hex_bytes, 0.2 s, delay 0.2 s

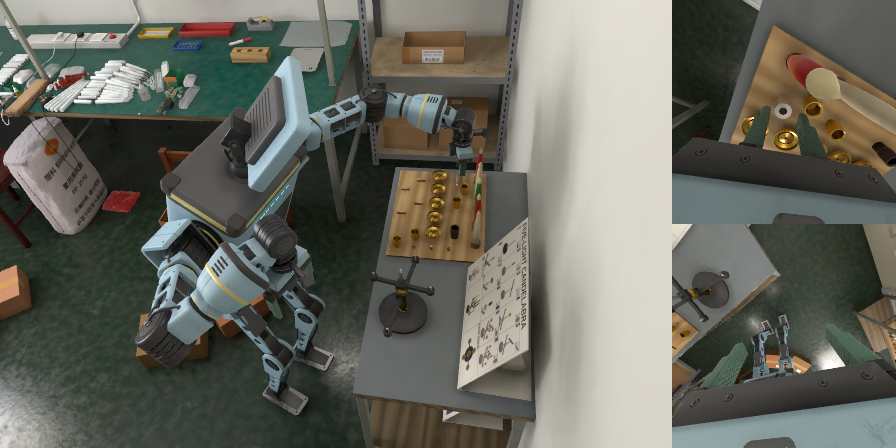R -226 1031 735, 0 100 0, -58 0 -82, 110. L 283 1356 1460, 0 100 0, 4 0 -100, 37. Base. Camera 1445, -9 73 67, 99 12 0

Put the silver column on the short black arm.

8008008008008008000007FE7FE843800800800A97800800800
